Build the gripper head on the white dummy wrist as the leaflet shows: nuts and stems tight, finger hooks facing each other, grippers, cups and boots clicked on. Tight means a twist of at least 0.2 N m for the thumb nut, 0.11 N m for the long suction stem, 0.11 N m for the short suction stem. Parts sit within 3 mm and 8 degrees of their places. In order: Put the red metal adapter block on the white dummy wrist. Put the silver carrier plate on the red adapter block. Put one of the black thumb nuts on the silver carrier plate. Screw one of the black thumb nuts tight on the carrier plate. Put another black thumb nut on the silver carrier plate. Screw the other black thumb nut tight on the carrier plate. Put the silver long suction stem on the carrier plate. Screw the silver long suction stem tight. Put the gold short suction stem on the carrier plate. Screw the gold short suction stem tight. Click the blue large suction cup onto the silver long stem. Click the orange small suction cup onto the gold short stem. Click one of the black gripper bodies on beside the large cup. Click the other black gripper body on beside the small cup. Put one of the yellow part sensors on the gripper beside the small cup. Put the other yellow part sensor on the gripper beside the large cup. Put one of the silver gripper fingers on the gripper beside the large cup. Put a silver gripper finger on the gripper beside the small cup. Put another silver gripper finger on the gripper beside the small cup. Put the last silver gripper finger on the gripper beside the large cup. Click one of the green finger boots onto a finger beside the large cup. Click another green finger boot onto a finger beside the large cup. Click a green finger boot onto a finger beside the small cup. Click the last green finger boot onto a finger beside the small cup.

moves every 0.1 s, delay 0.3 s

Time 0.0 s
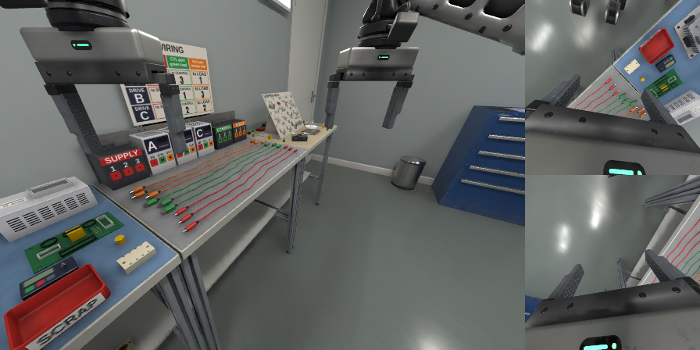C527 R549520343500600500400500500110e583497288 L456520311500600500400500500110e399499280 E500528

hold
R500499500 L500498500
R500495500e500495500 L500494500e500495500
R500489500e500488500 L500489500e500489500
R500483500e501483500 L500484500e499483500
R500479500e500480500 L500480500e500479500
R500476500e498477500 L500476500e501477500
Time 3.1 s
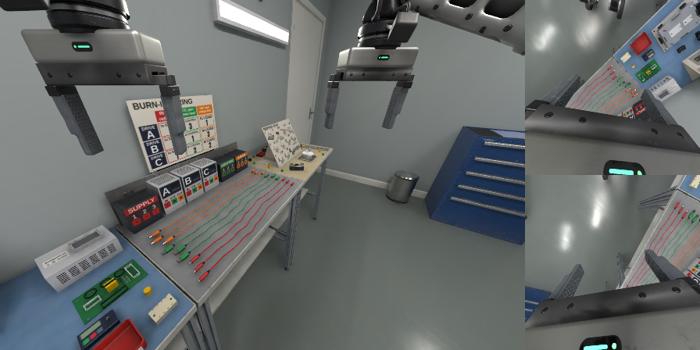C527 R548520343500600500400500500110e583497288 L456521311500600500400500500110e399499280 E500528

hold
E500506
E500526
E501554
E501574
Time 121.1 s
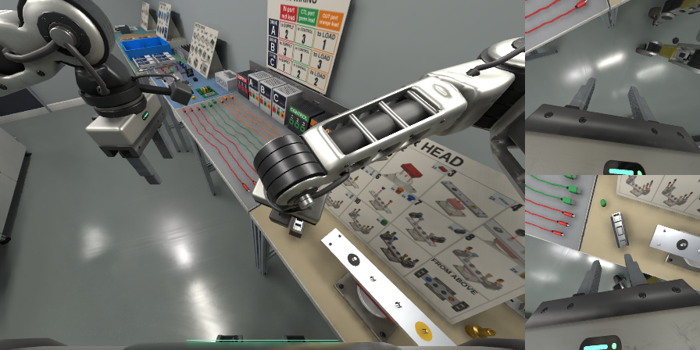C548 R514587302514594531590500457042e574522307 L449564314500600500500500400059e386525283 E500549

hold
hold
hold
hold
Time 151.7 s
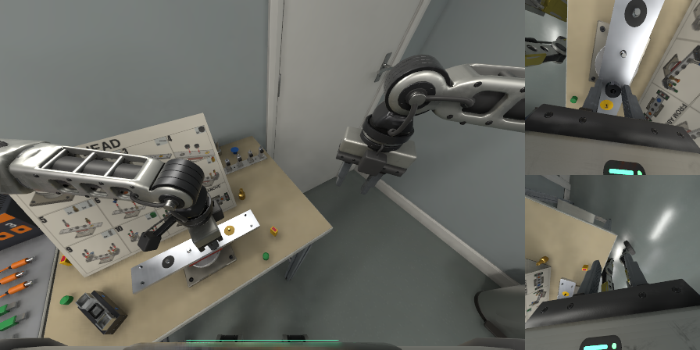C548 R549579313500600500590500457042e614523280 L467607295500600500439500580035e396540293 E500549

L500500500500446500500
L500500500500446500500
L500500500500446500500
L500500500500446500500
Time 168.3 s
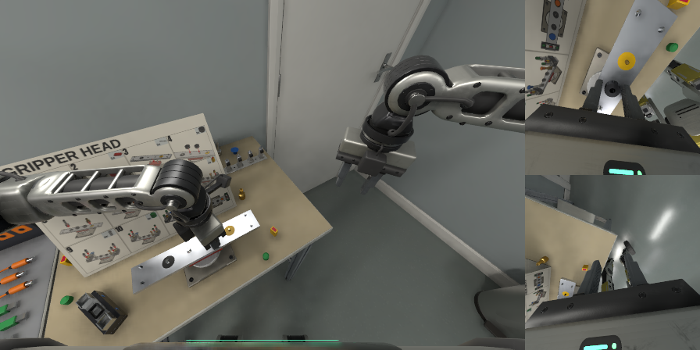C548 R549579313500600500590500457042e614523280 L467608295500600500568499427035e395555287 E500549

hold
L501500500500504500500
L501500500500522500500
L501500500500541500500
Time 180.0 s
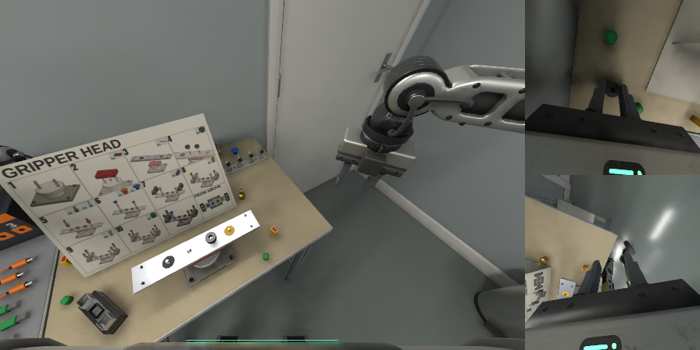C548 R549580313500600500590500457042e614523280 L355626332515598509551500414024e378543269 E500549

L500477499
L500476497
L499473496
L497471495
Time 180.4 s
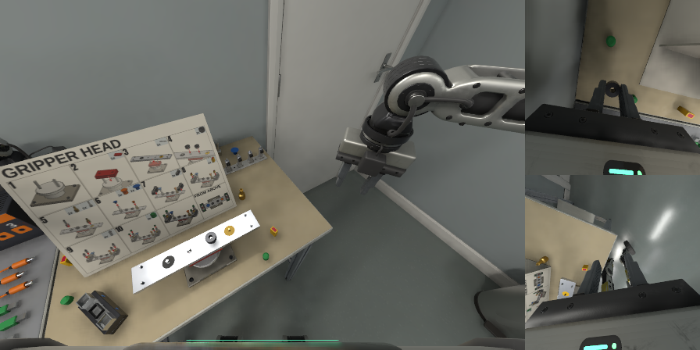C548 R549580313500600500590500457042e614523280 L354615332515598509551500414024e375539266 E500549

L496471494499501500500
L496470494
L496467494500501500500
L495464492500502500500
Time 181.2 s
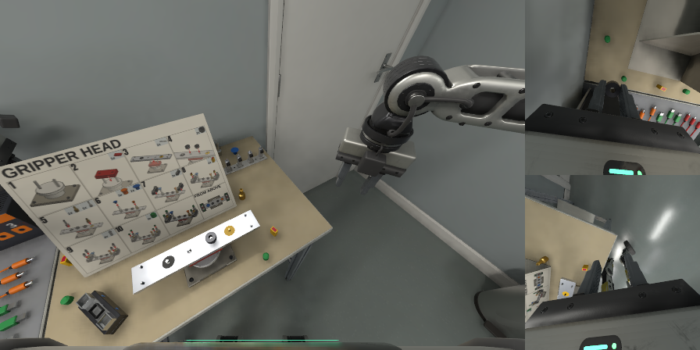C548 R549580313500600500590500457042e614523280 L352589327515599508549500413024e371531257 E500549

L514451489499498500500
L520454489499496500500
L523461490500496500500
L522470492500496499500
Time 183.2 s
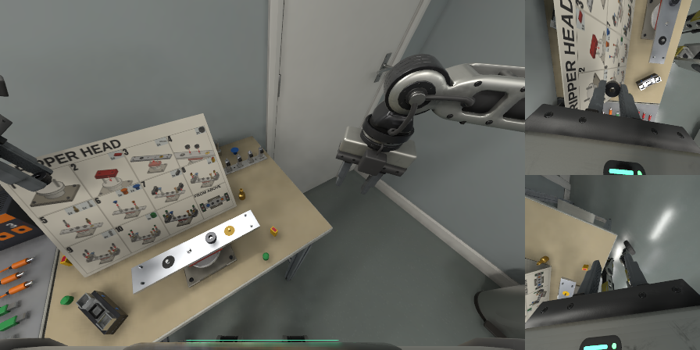C548 R549579313500600500590500457042e614523280 L401563304516599506535500406024e369528235 E500549

L550515492499510500500
L551515495499511499500
L551515498500511499500e507498544
L551515500500510499500
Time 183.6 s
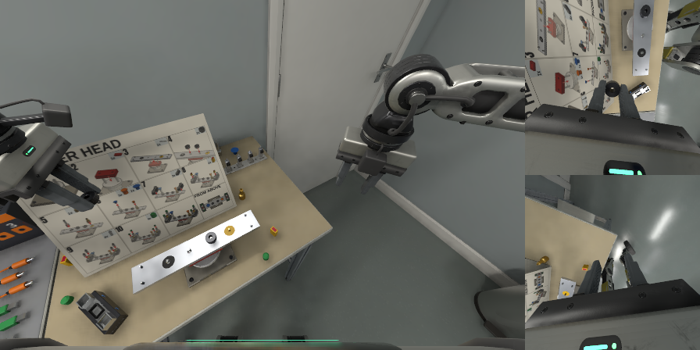C548 R549579313500600500590500457042e614523280 L423570298516599504520500402024e369528239 E500549

L551514503501510500500
L551515504500510500500
L551515505500509499500e529503555
L550515506500509499500
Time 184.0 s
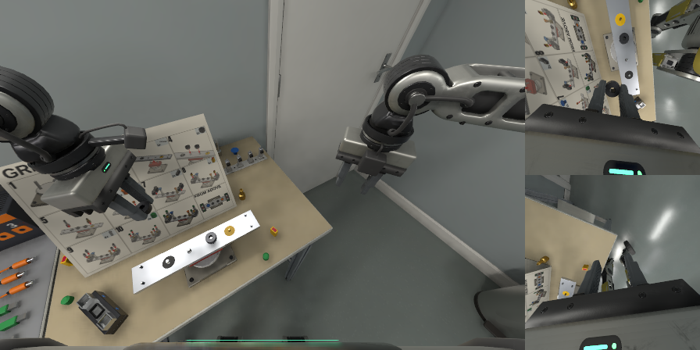C548 R549579313500600500590500457042e614523280 L445576297517599500505500400024e372528258 E500549

L550514506501508499500
L550514506501508499500
L549514505500507500500
L546513505500506500500
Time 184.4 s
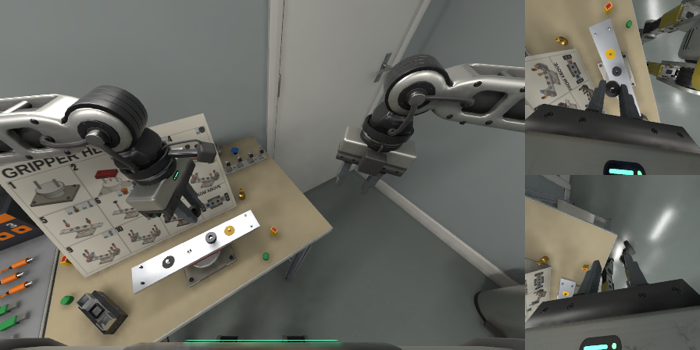C548 R549579313500600500590500457042e614523280 L467583299517599498490499400024e385529282 E500549

L536511505500504499500e535504521
L525507504501503499500
L513503502
hold
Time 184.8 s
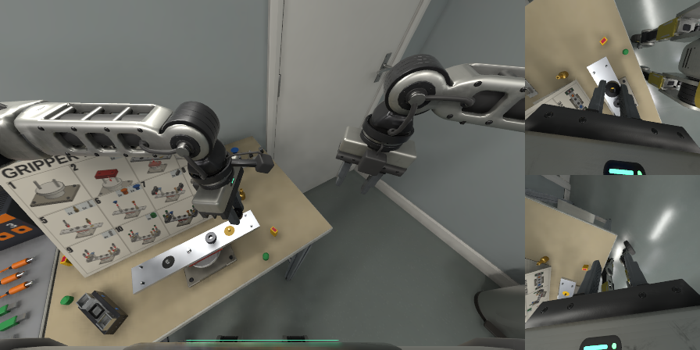C548 R549579313500600500590500457042e613523280 L487589300517599496480499402024e404533299 E500549

L500500501
hold
hold
hold
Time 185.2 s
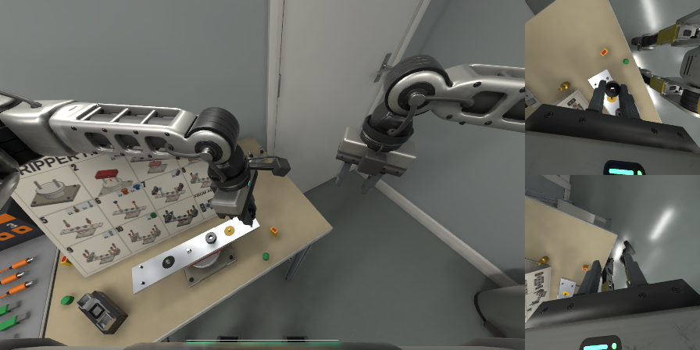C548 R549579313500600500590500457042e613523280 L492591301517598497479500402024e411534303 E500549

B500500504
B500500514
B500500527
R499498500 L499498500 B500500541
B500500554
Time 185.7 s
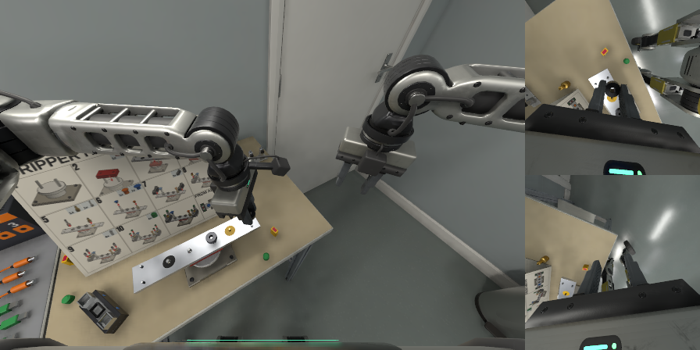C548 R549579313500600500590500457042e614523279 L492591301517598497479500402024e411534304 E500549

B500500563
R499500501 B500500569
B500500572
B500500572
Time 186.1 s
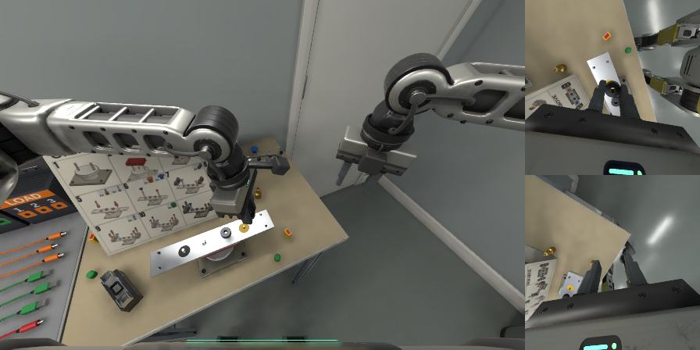C548 R549579313500600500590500457042e615523277 L492590301517598497479501402024e412534305 E500549

B500500569
B500500563
B500500553
B500500541
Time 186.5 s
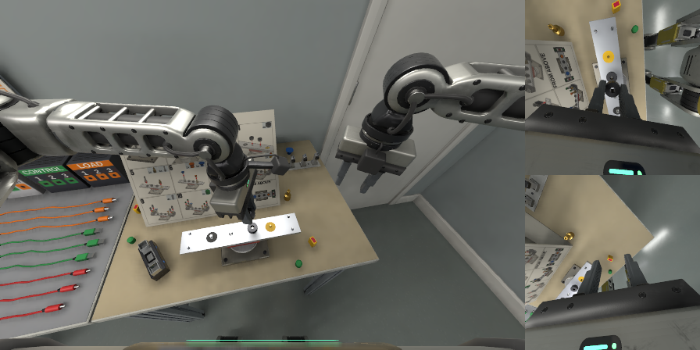C548 R549579313500600500590500457042e615523277 L492590301517598497479501402024e413534305 E500549

R501500499 B500500528
B500500514
R501502499 L501502500
R501502500
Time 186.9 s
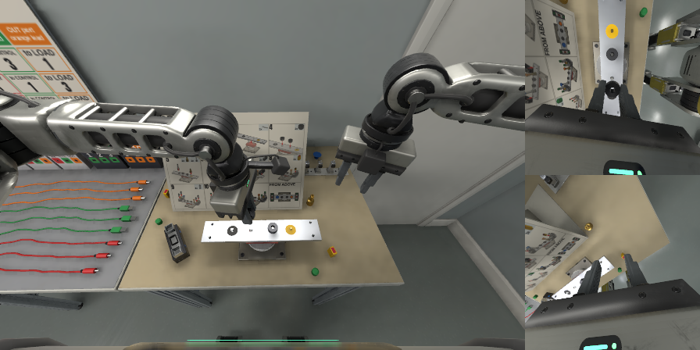C548 R549579313500600500590500457042e614523279 L492590301517598497479501402024e411534304 E500549

hold
hold
L500509500
L500520500
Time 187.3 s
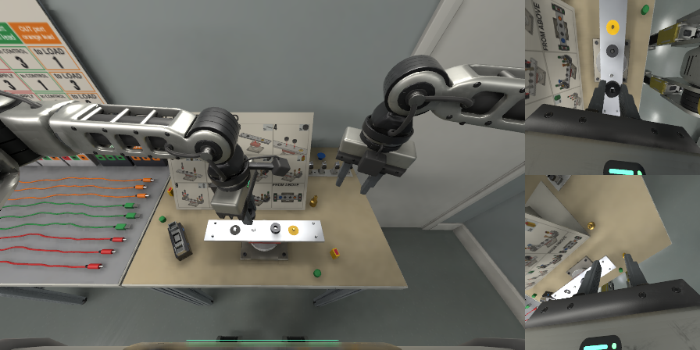C548 R549579313500600500590500457042e613523280 L492591301517598497479500402024e410534303 E500549

L500523500
L500519500
L501511500
hold
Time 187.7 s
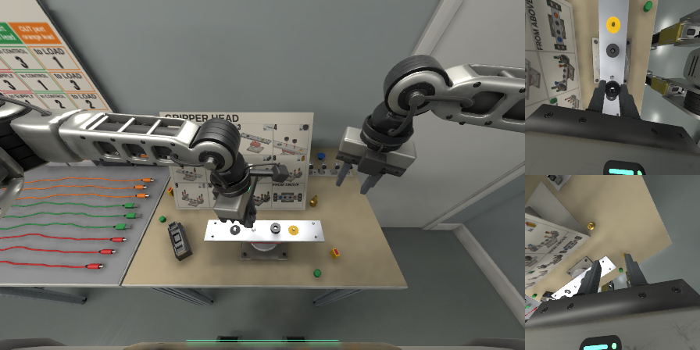C548 R549579313500600500590500457042e613523280 L492596301517598497479500402024e411536303 E500549

hold
hold
hold
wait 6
L500501500
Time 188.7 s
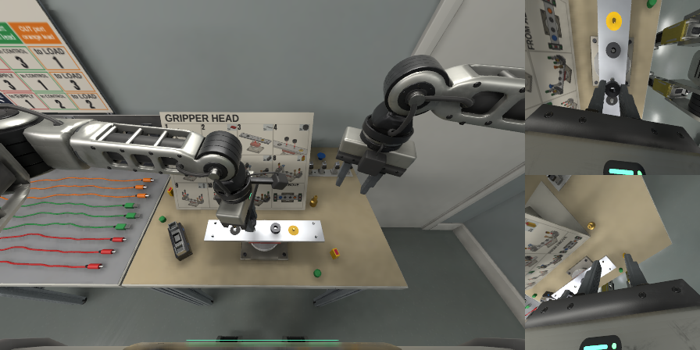C548 R549579313500600500590500457042e614523280 L493600301517598497479501402024e411539303 E500549

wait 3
L503505499
L505509499500499501500
L504509499
L501507500
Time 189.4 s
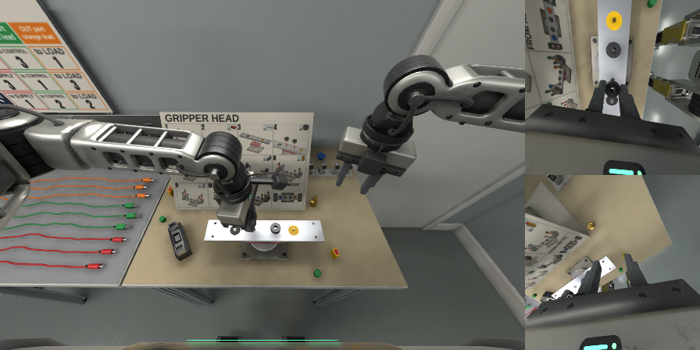C548 R549579313500600500590500457042e614523280 L493600301517598497479501402024e411539303 E500549

L499506500
L500505500
L500504500
L500503500
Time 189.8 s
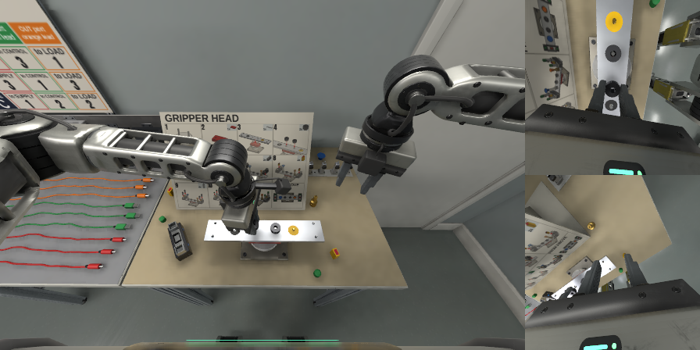C548 R549579313500600500590500457042e613523280 L494604301516599497479500402024e413541303 E500549

L500502500
L500502500
hold
hold
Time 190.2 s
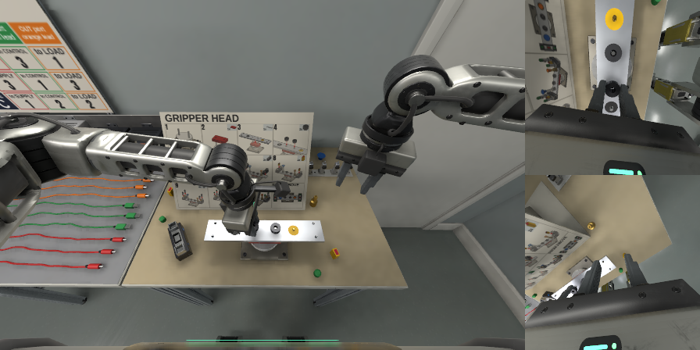C548 R549579313500600500590500457042e613523280 L494606301516599497480500402024e413543303 E500549

L500500500
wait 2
L500501500
L500502500
L500502500
hold
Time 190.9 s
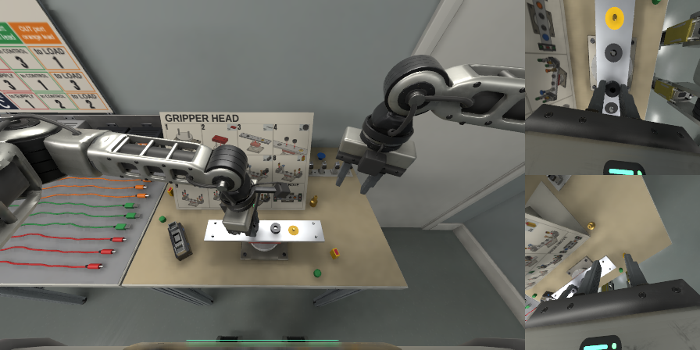C548 R549579313500600500590500457042e614523280 L494607301517599497480500402024e413543303 E500549

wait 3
L500502500500500500515
L500502500500500500512
hold
hold
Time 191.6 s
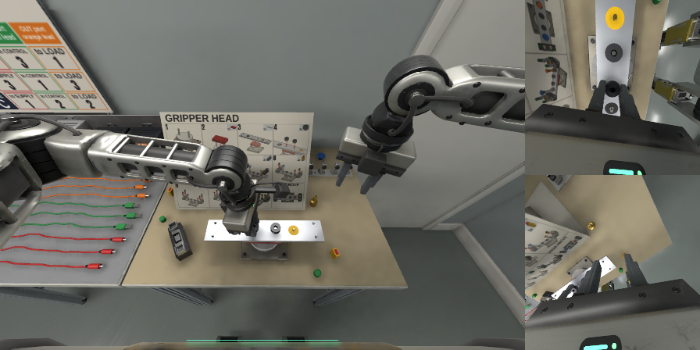C548 R549579313500600500590500457042e614523280 L494607301517599497480500402024e413543303 E500549

L500500500501500505500
L499501500502500514500
L499501500503500515500
L500501500502500508500
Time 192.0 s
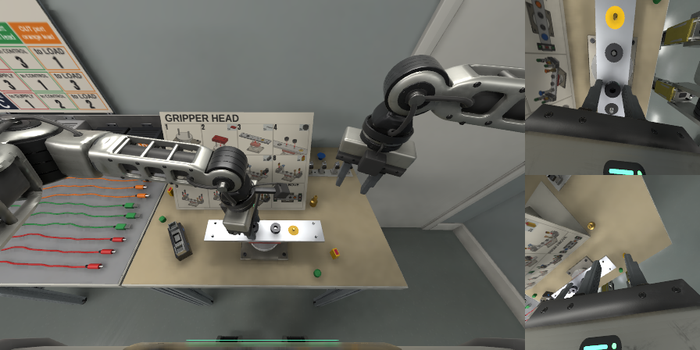C548 R549579313500600500590500457042e614523280 L494607301516599497480500402036e413543303 E500549

hold
L499500500
hold
L500500500500489500500
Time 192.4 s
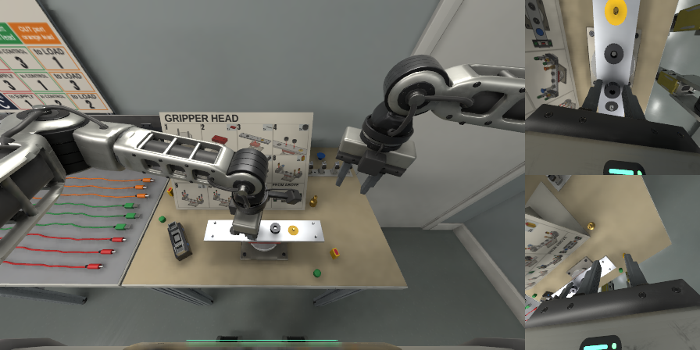C548 R549579313500600500590500457042e613523280 L494608301500600500480500402036e422541307 E500549

L500500500500470500500
L500500500500457500500
L500500500500453500500e501505499
L500501500500452500500
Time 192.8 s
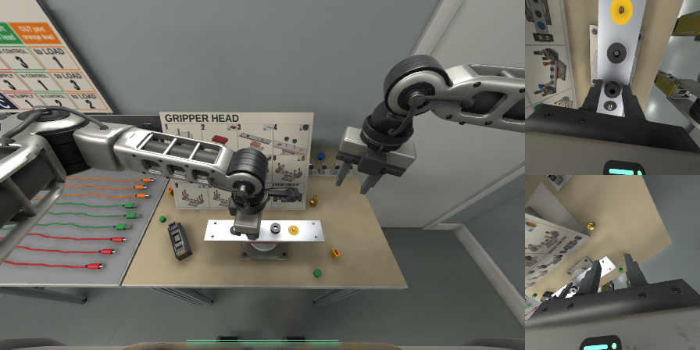C548 R549579313500600500590500457042e613523280 L493608301500600500492500400036e422542307 E500549

L500500500500452500500
L500500500500452500500
L500500500500453500500
L500500500500453500500
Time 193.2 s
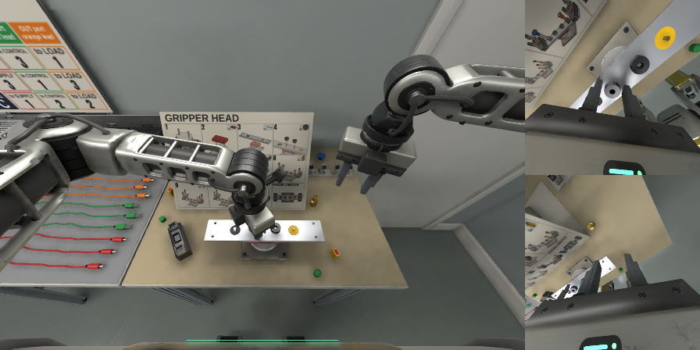C548 R549579313500600500590500457042e613523280 L494608301500600500559500419036e422544306 E500549

L500500500500452500500
L500500500500452500500
L500500500500452500500
L500500500500452500500
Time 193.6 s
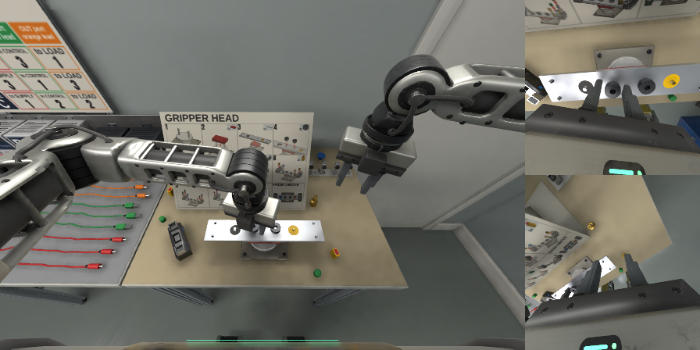C548 R549579313500600500590500457042e614523280 L494608301500600500597500477036e422549305 E500549

L500500500500452500500e500507497
L500501500500463500500
L500500500500482500500
hold
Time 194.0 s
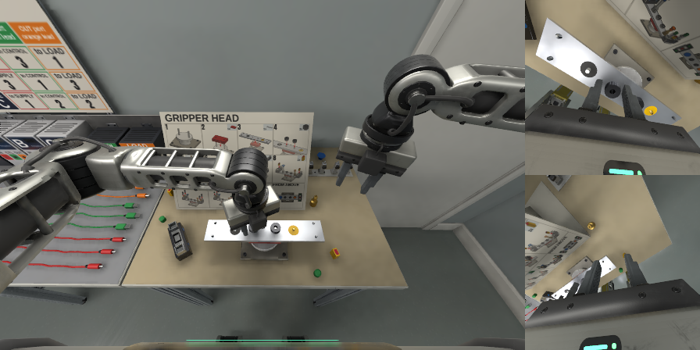C548 R549579313500600500590500457042e614523280 L493608301500600500588500547036e421553303 E500549

hold
L500500500500501500464
hold
hold
hold
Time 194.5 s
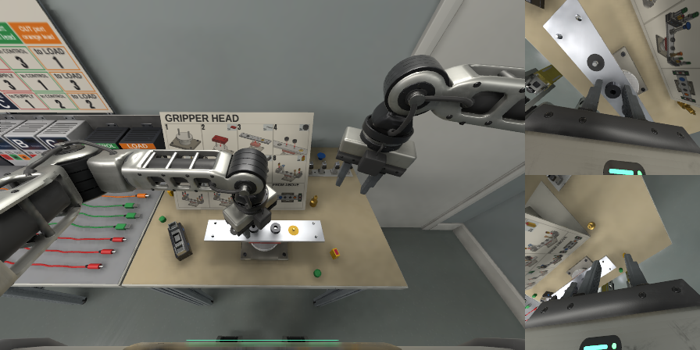C548 R549579313500600500590500457042e614523280 L493608301500600500574500568036e421555303 E500549

L500500499500512500500
L500500499500535500500
L500500499500550500500
L500500499500555500500
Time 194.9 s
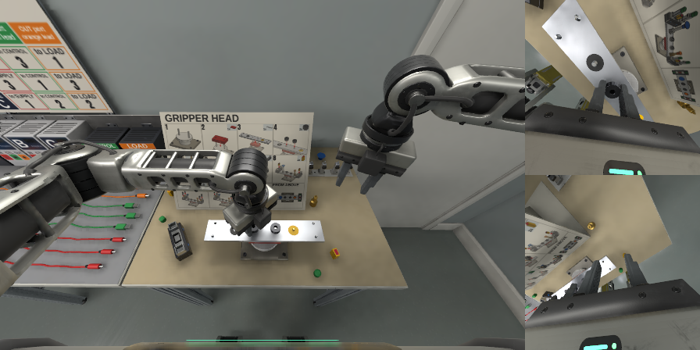C548 R549579313500600500590500457042e613523280 L494608301500600500574500567024e421555303 E500549

L500500499500556500500
L500500499500556500500
L500500499500556500500
L500500499500556500500
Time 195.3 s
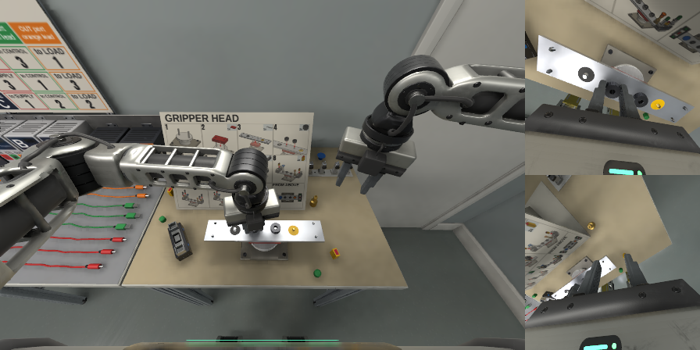C548 R549579313500600500590500457042e613523280 L494608301500600500600500510024e421551304 E500549

L500500499500556500500
L500500499500556500500e502486504
L499500499500555500500
L499500499500555500500
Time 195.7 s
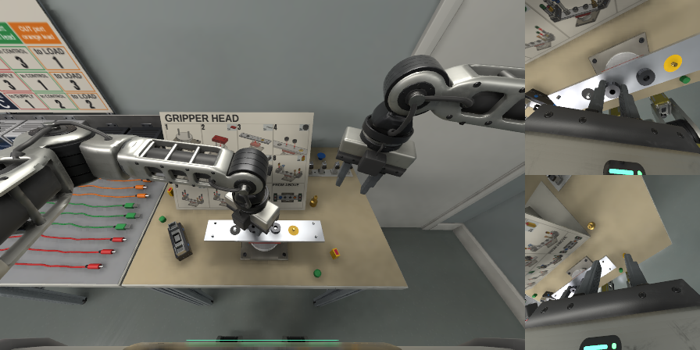C548 R549579313500600500590500457042e613523280 L494608301500600500574500432024e422547305 E500549

L499500500500556500500
L499500500500556500500
L500500500500555500500
L500500500500555500500
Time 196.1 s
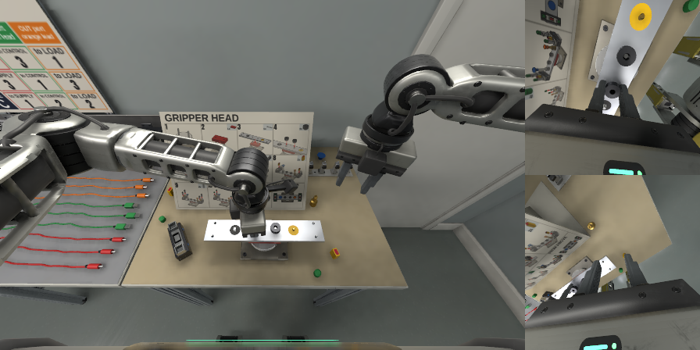C548 R549579313500600500590500457042e613523280 L494608301500600500500500400024e422541307 E500549

L500500500500556500500
L499500500500556500500
L500500500500556500500
L500500500500555500500e503490501
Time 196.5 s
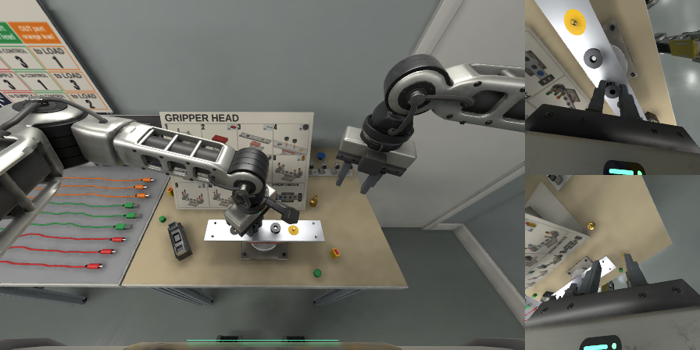C548 R549579313500600500590500457042e614523280 L494608301500600500426500433024e423538307 E500549

L500500500500555500500
L500500500500556500500
L500500500500556500500
L500500500500556500500
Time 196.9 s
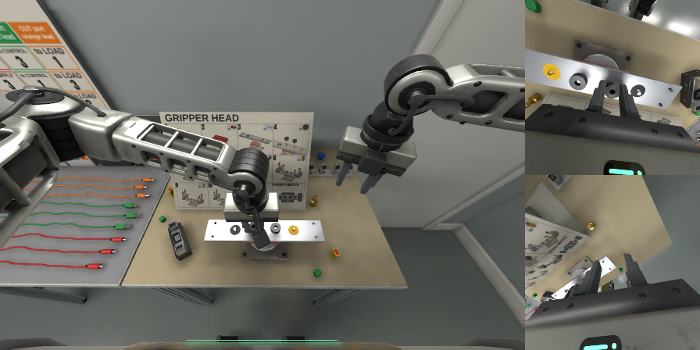C548 R549579313500600500590500457042e614523280 L494608301500600500401500510024e424535308 E500549

L500500500500555500500
L500500500500555500500
L500500500500543500500
L500500500500521500500
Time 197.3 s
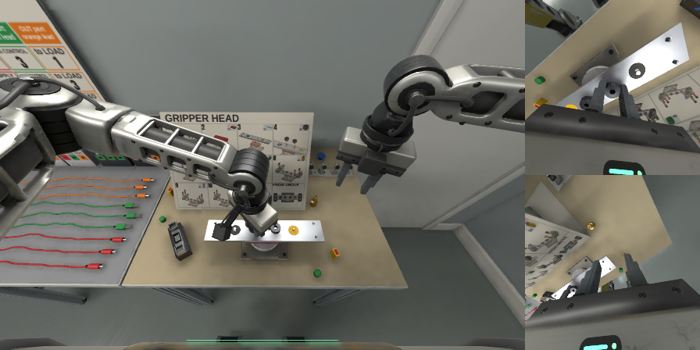C548 R549579313500600500590500457042e614523280 L494608301500600500441500581024e425532308 E500549

L500500500500506500500
hold
hold
L500500500500500500514
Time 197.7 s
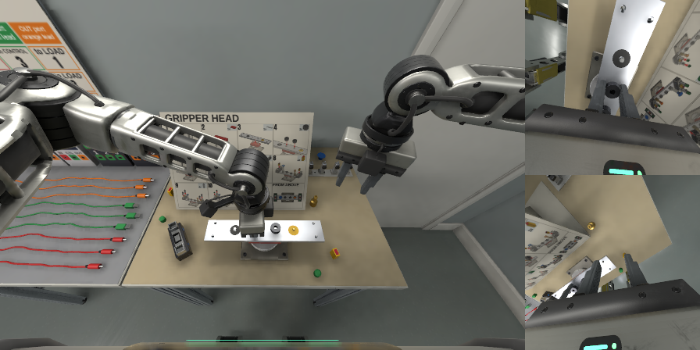C548 R549579313500600500590500457042e614523280 L494608301500600500496500600024e426530309 E500549

L500500500500500500512
hold
hold
L500500500500487500500
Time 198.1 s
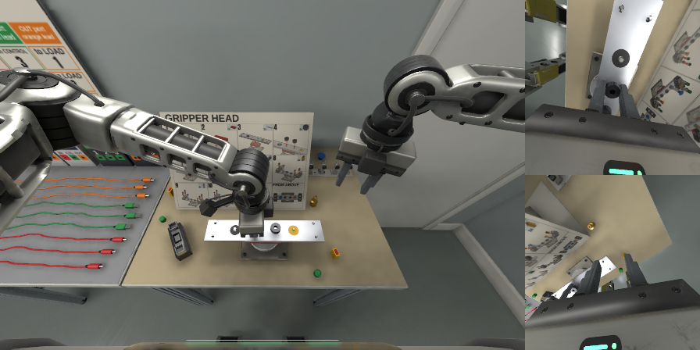C548 R549579313500600500590500457042e614523280 L494608301500600500497500600026e426530309 E500549

L500500500500466500500e499501500
L500500500500452500500
L500500500500447500500
L500500500500446500500
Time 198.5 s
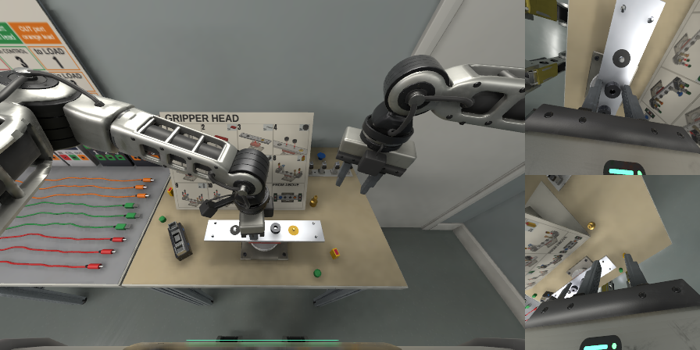C548 R549579313500600500590500457042e614523280 L494608301500600500490500599036e426530309 E500549

L500500500500446500500
L500501500500446500500
L500500500500446500500
L500500500500446500500
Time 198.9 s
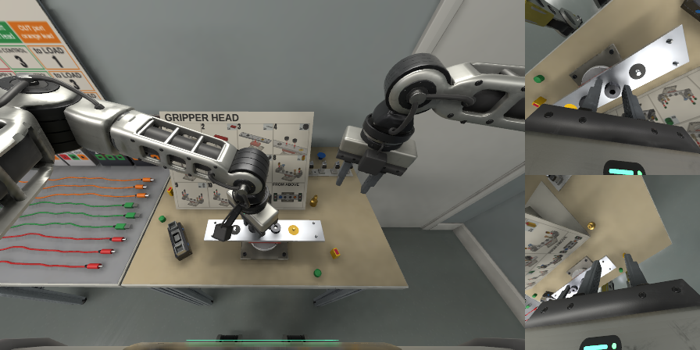C548 R549579313500600500590500457042e614523280 L494607301500600500424500565036e425532308 E500549

L500500500500446500500
L500500500500447500500e498504499
L500500500500447500500
L500500500500446500500
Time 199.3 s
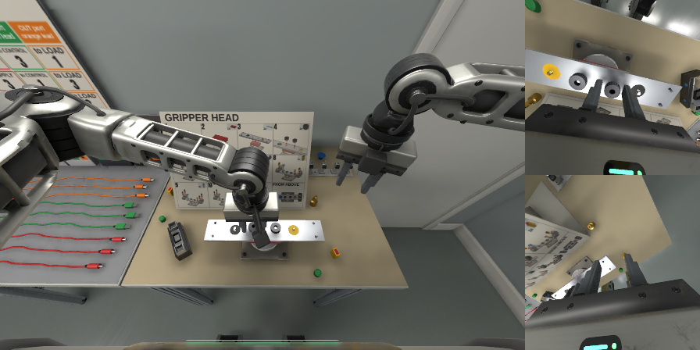C548 R549579313500600500590500457042e614523280 L494608301500600500401500490036e424536308 E500549

L500500500500446500500
L500500500500446500500
L500500500501446500500
L500500500500446500500
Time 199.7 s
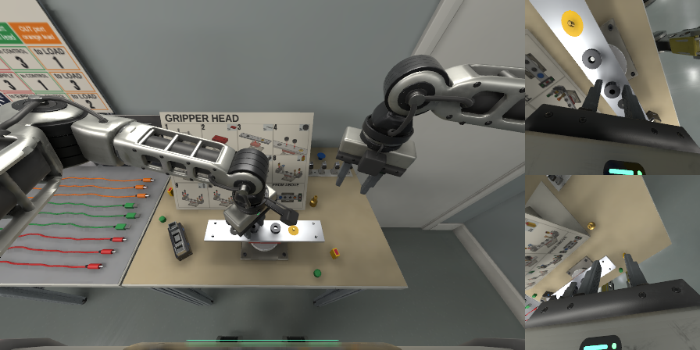C548 R549579313500600500590500457042e614523280 L494608301500600500439500421036e423539307 E500549

L500500500500447500500
L500501500500447500500
L500500500500446500500
L500500500500446500500e500507498
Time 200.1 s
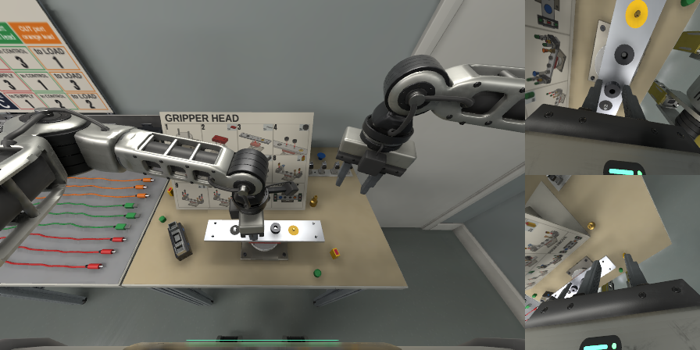C548 R549579313500600500590500457042e614523280 L494608301500600500515500401036e422543306 E500549

L500500500500446500500
L500500500500446500500
L500500500500446500500
L500500500500447500500
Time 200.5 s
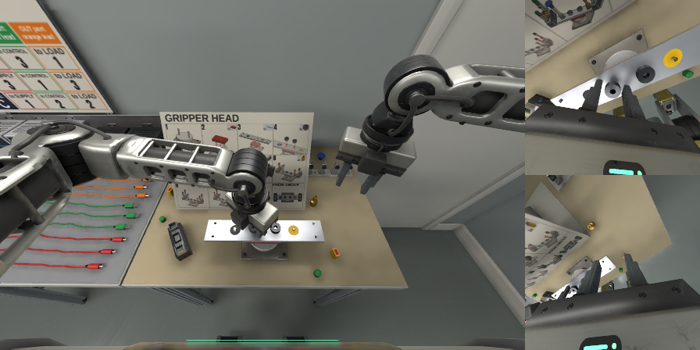C548 R549579313500600500590500457042e614523280 L494608301500600500582500442036e422547305 E500549

L500500500500447500500
L500500500500446500500
L500500500499446500500e501511496
L500500500499458500500
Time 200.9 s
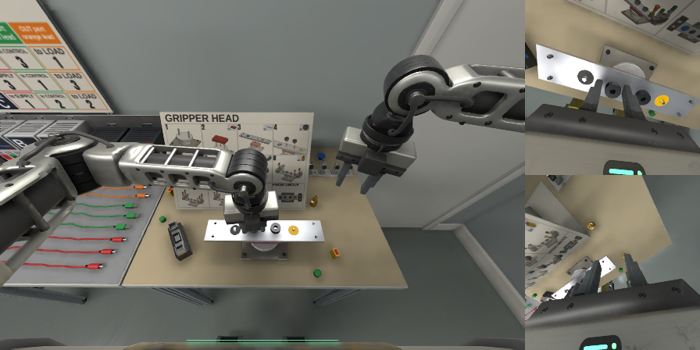C548 R549579313500600500590500457042e614523280 L494608301501600500598499519036e421552304 E500549

L500501500500480500500
hold
hold
L500500500500500500464
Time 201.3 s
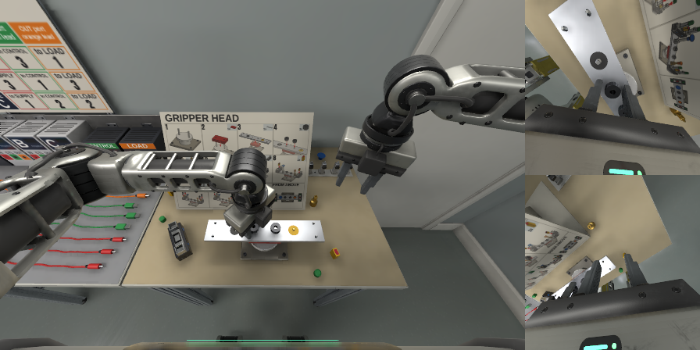C548 R549579313500600500590500457042e614523280 L493608301500600500560500580036e421556302 E500549

hold
hold
hold
L500500499500512501500
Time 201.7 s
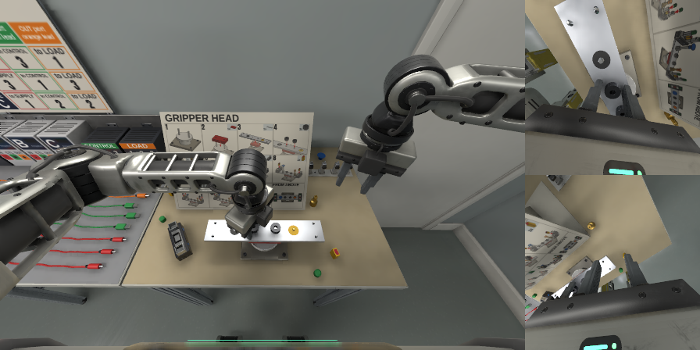C548 R549579313500600500590500457042e614523280 L493608301500600500556500583031e421557302 E500549

L500500499500534501500
L500500499500549500500
L500500499500554500500
L500500499500554500500
